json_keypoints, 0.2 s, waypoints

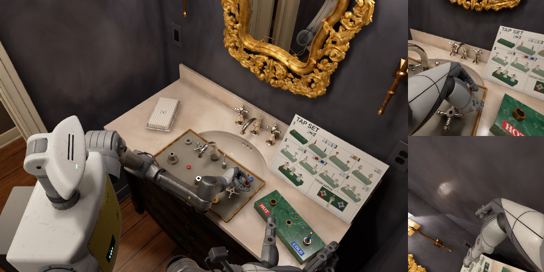R 583 -146 688, 50 86 -13, 86 -51 -3, 104, tips 9 -10 133, 25 112 135, 7 113 135, -11 113 131. L 578 370 89, 72 -4 -70, -11 -99 -5, 14, tips 15 -29 134, 17 -72 136, 7 -47 80, -11 -43 71. Base. Camera 402 -435 1288, -1 67 -74, 100 0 -1
{"right": {"points": [522.7, -248.3, 704.0, 529.5, -114.2, 689.6, 636.0, -177.1, 686.4], "thumb": [8.8, -10.0, 133.1], "index": [24.9, 112.3, 134.9], "middle": [6.5, 112.7, 135.3], "ring": [-11.4, 113.1, 131.3]}, "left": {"points": [492.3, 375.6, 172.7, 576.5, 353.5, 88.3, 580.2, 387.0, 90.1], "thumb": [15.1, -29.3, 134.2], "index": [16.6, -72.1, 135.7], "middle": [6.7, -46.6, 80.1], "ring": [-10.9, -43.3, 71.2]}, "base": [0.0, 0.0, 0.000]}

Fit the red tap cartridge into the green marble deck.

{"right": {"points": [522.4, -248.2, 703.9, 529.4, -114.2, 689.4, 635.8, -177.1, 686.3]}, "left": {"points": [453.0, 406.7, 143.7, 547.1, 389.1, 69.4, 547.8, 422.9, 70.0], "thumb": [14.8, -28.7, 134.2], "index": [16.4, -71.1, 135.6], "middle": [6.6, -46.7, 80.3]}, "base": [-0.1, 0.0, 0.000]}
